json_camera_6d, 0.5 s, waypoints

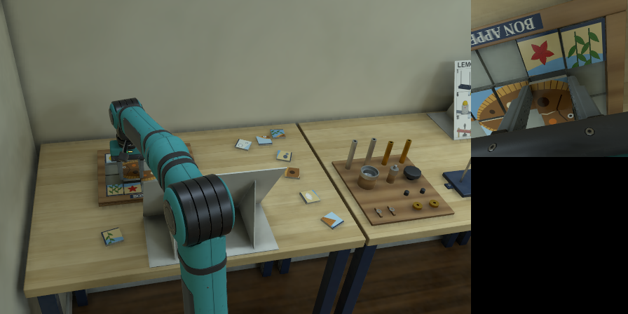R -326 54 1485, -7 79 61, -97 8 -22, 50. Base. Camera 1010, 7 -79 -61
{"arm": {"position": [-0.326, 0.054, 1.485], "rotation": [0.226, 0.608, -0.761, -0.971, 0.082, -0.223], "gripper": 0.050}, "base": [0.000, 0.000, 0.000]}

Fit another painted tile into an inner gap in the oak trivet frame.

{"arm": {"position": [-0.326, 0.060, 1.488], "rotation": [0.234, 0.607, -0.760, -0.969, 0.087, -0.229], "gripper": 0.040}, "base": [0.000, 0.000, 0.000]}
